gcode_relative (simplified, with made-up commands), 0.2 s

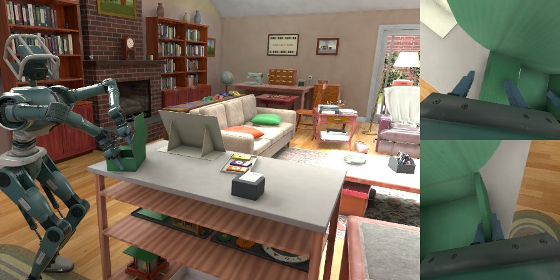R 523 -99 25, 52 0 -86, 1 -100 1, 9. L 524 122 93, 47 2 -88, 3 -100 -1, 66. Base. Camera 1056 -1677 608, -4 97 -26, 100 4 2

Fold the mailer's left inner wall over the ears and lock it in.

T1 G91 G1 X0.0 Y0.0 Z0.0 A0.0 B0.0 C0.0 S0.0
T2 G91 G1 X2.8 Y-3.5 Z-13.3 A-0.1 B-0.6 C-0.1 S57.5
